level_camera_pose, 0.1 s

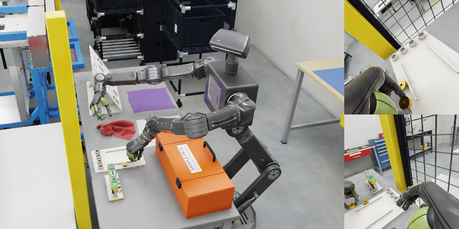R -309 1115 1653, 54 66 -52, -61 -12 -78, 40, tips 15 19 125, 24 74 125, 7 74 125, -10 40 66, -22 39 59. L -143 1214 1434, 0 100 1, 96 -1 28, 11, tips 15 -28 125, 15 -62 126, 7 -45 63, -10 -42 57, -22 -42 51. Base. Camera 1257, 2 55 83, 100 -3 0
R423779663554566448439488422040t500500500i500500500m500500500r500500500l500500500 L464803609500600501596499528011t500500500i500500500m500500500r500500500l500500500 B500500500

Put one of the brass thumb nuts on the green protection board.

Rl500500499 L463799608501600501596499528000t501490497i501510497r500498499
